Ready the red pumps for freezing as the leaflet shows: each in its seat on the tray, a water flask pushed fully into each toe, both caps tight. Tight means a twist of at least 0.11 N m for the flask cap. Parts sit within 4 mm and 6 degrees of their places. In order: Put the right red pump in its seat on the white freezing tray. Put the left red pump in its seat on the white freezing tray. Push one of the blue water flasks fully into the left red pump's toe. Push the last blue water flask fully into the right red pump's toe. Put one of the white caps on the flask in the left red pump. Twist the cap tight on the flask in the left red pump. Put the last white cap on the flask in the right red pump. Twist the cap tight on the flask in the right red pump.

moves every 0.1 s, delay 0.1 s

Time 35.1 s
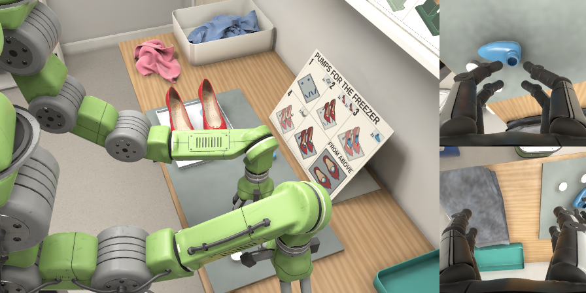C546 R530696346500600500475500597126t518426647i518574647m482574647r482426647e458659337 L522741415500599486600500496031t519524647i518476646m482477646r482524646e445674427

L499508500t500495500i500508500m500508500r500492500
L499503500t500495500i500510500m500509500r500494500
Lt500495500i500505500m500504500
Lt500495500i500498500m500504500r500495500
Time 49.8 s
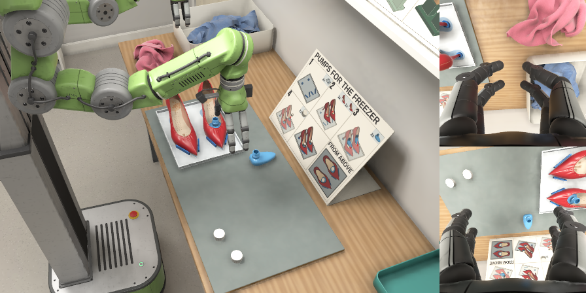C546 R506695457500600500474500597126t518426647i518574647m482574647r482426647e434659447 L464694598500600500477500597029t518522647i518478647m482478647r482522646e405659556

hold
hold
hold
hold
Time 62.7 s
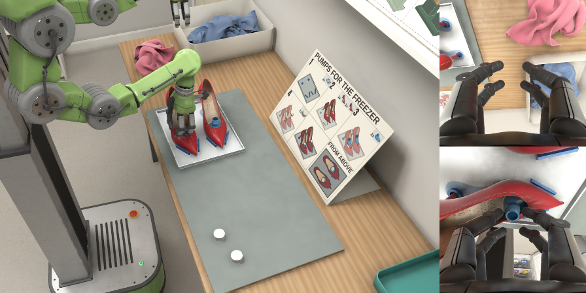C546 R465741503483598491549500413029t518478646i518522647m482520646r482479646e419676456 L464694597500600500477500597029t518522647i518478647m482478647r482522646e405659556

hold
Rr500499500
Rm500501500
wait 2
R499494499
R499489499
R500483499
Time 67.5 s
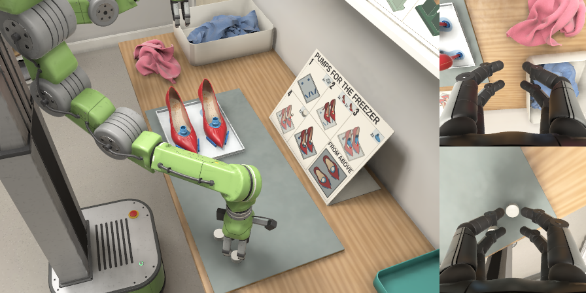C546 R510738392501600500475500403025t518480647i518521647m482520647r482480647e440671427 L464694597500600500477500597029t518522647i518478647m482478647r482522646e405659556

R499517501
R498524501
R499524500500500500500
R499521500
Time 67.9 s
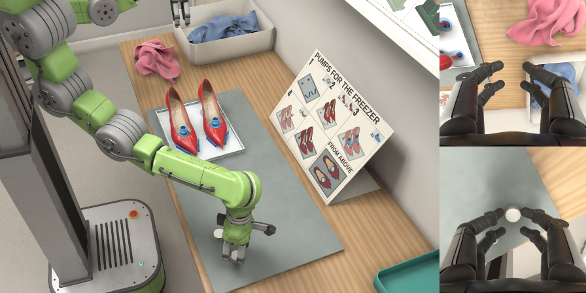C546 R510747393500600500474500403025t518480647i518521647m482520647r482480647e441673426 L464694597500600500477500597029t518522647i518478647m482478647r482522646e405659556

R499515500t500503500i500497500m500497500r500503500
R498508500t500506500i500495500m500495500r500505500
R498503500i500495500m500495500r500505500
Rt500506500i500495500m500495500r500505500
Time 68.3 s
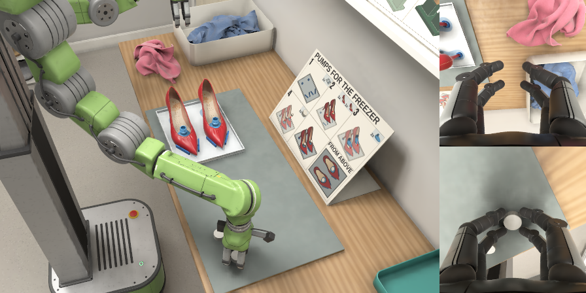C546 R510752392500600500474500403016t518485647i518517647m482516647r482483647e442674426 L464694597500600500477500597029t518522647i518478647m482478647r482522646e405659556

R499500501t500506500i500495500m500495500r500505500
Rt500506500i500495500m500495500r500505500
Rt500501500i500495500m500499500r500505500
Ri500499500r500503500
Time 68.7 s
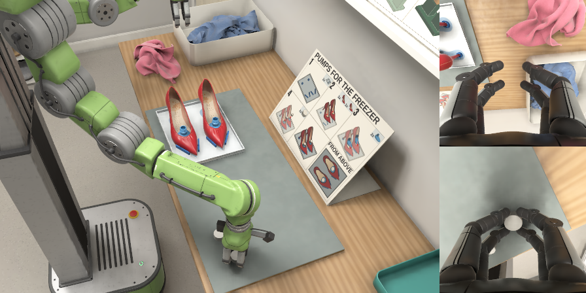C546 R510752393500600500474500403008t519489647i518513647m482514647r482488647e442674426 L464694597500600500477500597029t518522647i518478647m482478647r482522646e405659556

Rt500505498i500495498m500493498r500505498
Rt500509496i500490495m500488495r500510495
Rt500510496i500489495m500487495r500511495
Ri500489495
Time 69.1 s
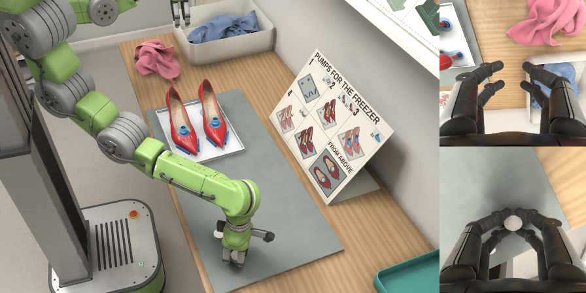C546 R510752393500600500474500403001t519492646i518509645m482510646r482492645e442674426 L464694597500600500477500597029t518522647i518478647m482478647r482522646e405659556

Ri500491497
hold
hold
R499491500
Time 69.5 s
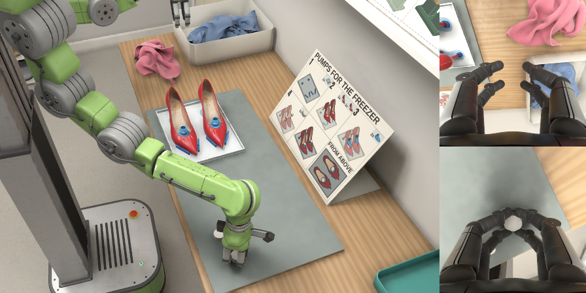C546 R510752393500600500474500403001t519493646i518510646m482509646r482491645e442674426 L464694597500600500477500597029t518522647i518478647m482478647r482522646e405659556

R499483500
R500477500
R499479500
R499486500
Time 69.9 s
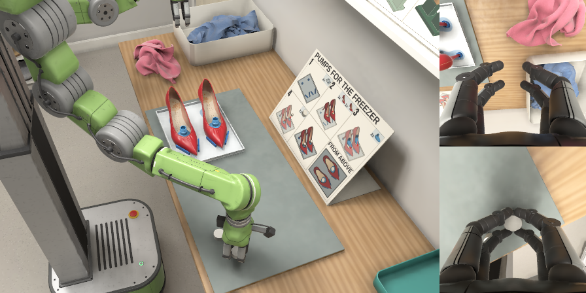C546 R510744393500600500474500404001t519493646i518510646m482509646r482491645e441673427 L464694597500600500477500597029t518522647i518478647m482478647r482522646e405659556

R499494500
hold
hold
R498492510500498500500
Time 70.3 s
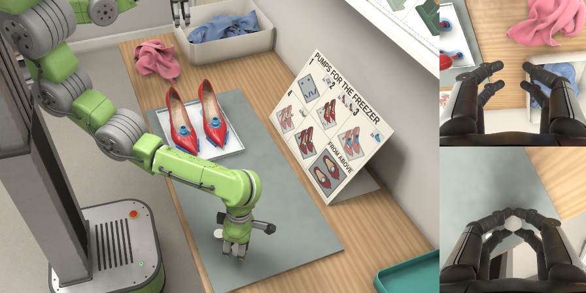C546 R510743393500600500474500403001t519493646i518510646m482509646r482491645e441672427 L464694597500600500477500597029t518522647i518478647m482478647r482522646e405659556

R496485521500495500500
R494481537500491500500e488497517
R493481550500488501500
R492481558500486501500
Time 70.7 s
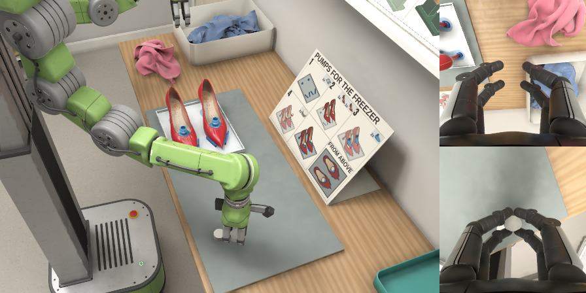C546 R508735409500600499487499401000t520493646i518510646m482509646r482491645e436672433 L464694597500600500477500597029t518522647i518478647m482478647r482522646e405659556

R491483561501485501500
R492484561501485500500
R492486561501485500500
R492487561501485501500
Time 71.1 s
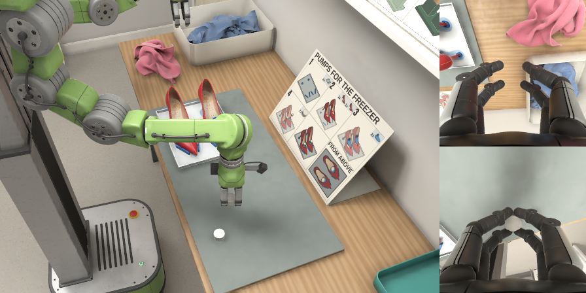C546 R505729434500600499509499400000t520493646i518510646m482509646r482491645e429672441 L464694597500600500477500597029t518522647i518478647m482478647r482522646e405659556

R492488562501485501500
R492488562501484500500
R491489562501484500500
R492489562501485500500
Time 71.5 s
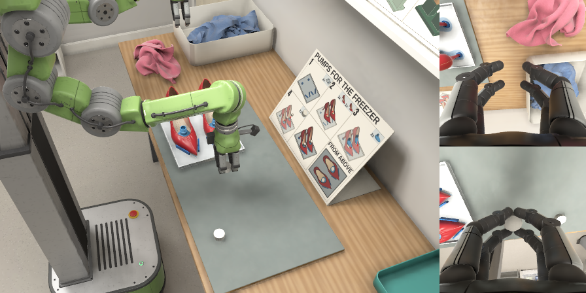C546 R503725456500600499528499404000t520493646i518510646m482509646r482491645e426670446 L464694597500600500477500597029t518522647i518478647m482478647r482522646e405659556

R491490563501485501500
R492490563501484501500
R492490563501484500500
R492492562501485500500
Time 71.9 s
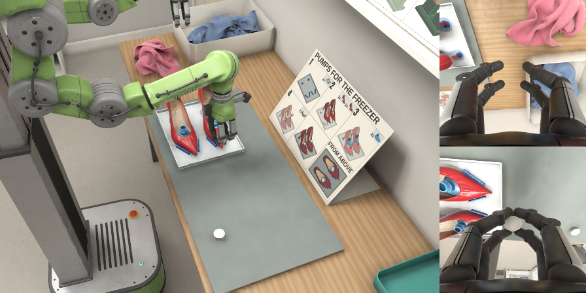C546 R500721482500600499548499412000t520493646i518509646m482509646r482491645e429668453 L464694597500600500477500597029t518522647i518478647m482478647r482522646e405659556

R492493562501485500500
R492495561501485500500
R492497558501485500500
R494502547502488500500
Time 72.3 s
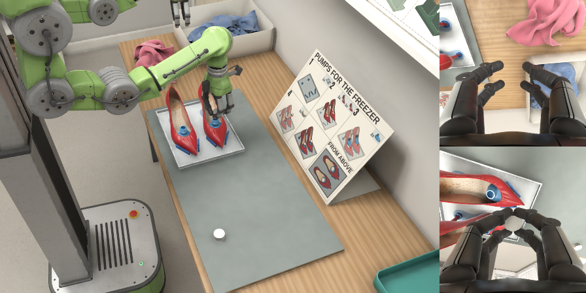C546 R497719506500600499565499424000t520493646i518509646m482509646r482491645e434666463 L464694597500600500477500597029t518522647i518478647m482478647r482522646e405659556

R495505533502492500500
R497505516501496500500
hold
hold
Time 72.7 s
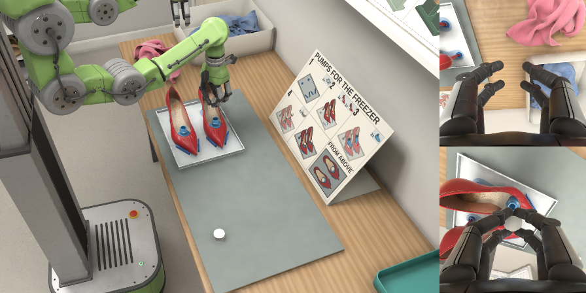C546 R496721516500600499571500429000t520493646i518509646m482509646r482491645e436665468 L464694598500600500477500597029t518522647i518478647m482478647r482522646e405659556

R500499498501500500500
R500501499
R500511499
R499522499
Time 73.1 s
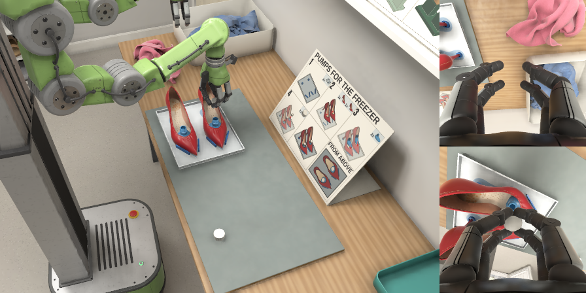C546 R496723516500600500571500429000t520493646i518509646m482509646r482491645e436666468 L464694597500600500477500597029t518522647i518478647m482478647r482522646e405659556

R498530499501500500500
R498531499501500499500
R499527498
R499521499
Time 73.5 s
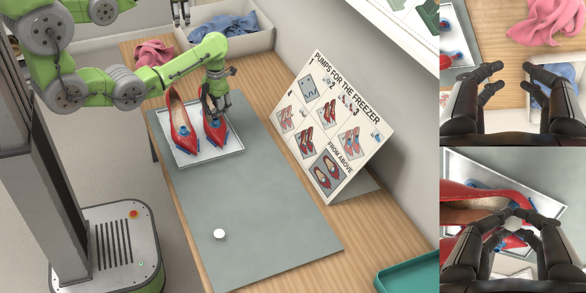C546 R495735516500600500571500429000t520493646i518509646m482509646r482491645e435670467 L464694597500600500477500597029t518522647i518478647m482478647r482522646e405659556

R499515499
R499511499
hold
R499502499
